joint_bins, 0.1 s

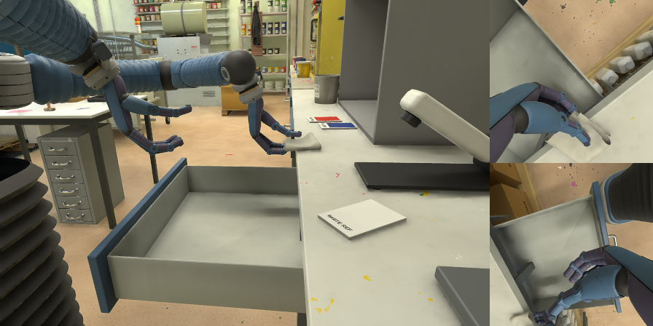R joints 116 21 -92 133 -110 80 89, 541 126 970, 83 44 -34, -30 -16 -94, 52, tips 15 8 144, 23 75 142, 6 75 142, -10 76 137. L joints 92 63 -79 116 69 -82 -123, 769 355 874, 87 4 -49, 49 3 87, 21, tips 15 -22 144, 23 -59 142, 6 -58 142, -11 -60 137. Torso joints 224. Camera 748 -465 1111, -12 93 -35, 99 12 -3

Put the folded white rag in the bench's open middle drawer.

128 128 128 128 128 128 128 116 128 128 128 128 128 128 128 128 128 128 128 128 128 128 128 128 128 128 128 27 128 127 128 128 129 128 128 129 128 128 129 128 128
